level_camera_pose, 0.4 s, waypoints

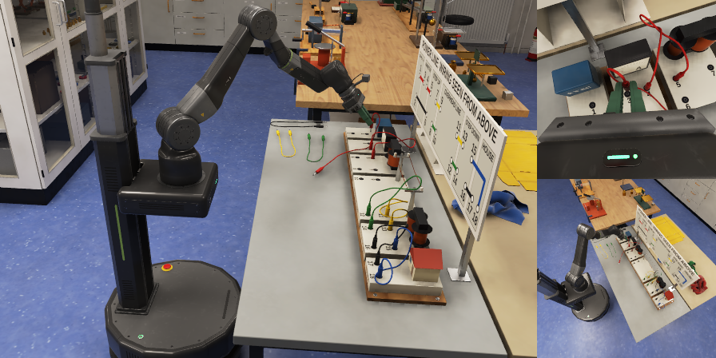R 391 720 1755, 63 75 -20, -30 0 -95, 10. Base. Camera 854, 1 49 87, 100 -2 0
R598680689563575480470500405010 B500500500

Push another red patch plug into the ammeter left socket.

R598689689563575481472500404000
